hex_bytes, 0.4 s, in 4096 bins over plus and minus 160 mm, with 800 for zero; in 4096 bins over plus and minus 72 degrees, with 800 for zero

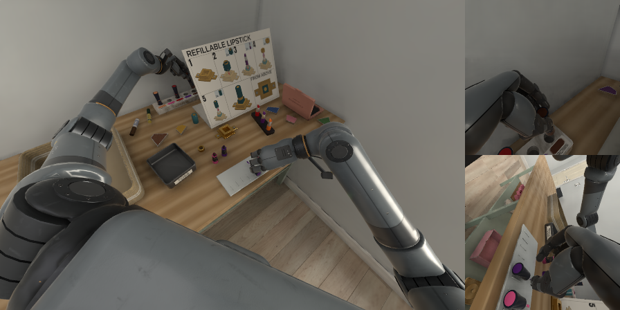R 85 431 274, -34 85 41, -91 -17 -39, 14, tips 17 25 123, 25 67 124, 6 44 75, -13 40 67. L -219 375 746, 56 78 27, 22 18 -96, 14, tips 17 -31 123, 25 -61 124, 6 -62 125, -14 -43 56. Base. Head 22 54. Camera 491, 0 81 59, 100 0 0

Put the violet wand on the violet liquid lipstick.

8267F18497FD8017FADAE8008008008008008008008008008008008007E180582D80B803808FEC7FE8067F98008008008007F3807800800800800800800800800
